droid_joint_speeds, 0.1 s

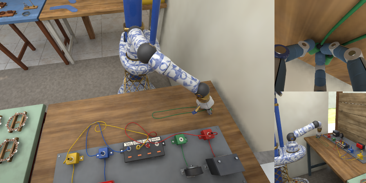R joints -2 67 56 78 137 -37 51, 544 426 15, 6 50 -87, -99 -6 -10, 10, tips 0 -19 147, 6 5 145, -11 6 147. Torso joints 480. Base. Camera 836 -33 764, -52 2 -85, 7 100 -2

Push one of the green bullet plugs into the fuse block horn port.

[0.01, -0.01, 0.00, 0.01, 0.00, 0.00, 0.00, 1.00, 0.000, 0.044, -0.008, 0.000, -0.008, -0.019, 0.049, -0.035, -0.018, -0.002, 0.000, 0.000, 0.00]
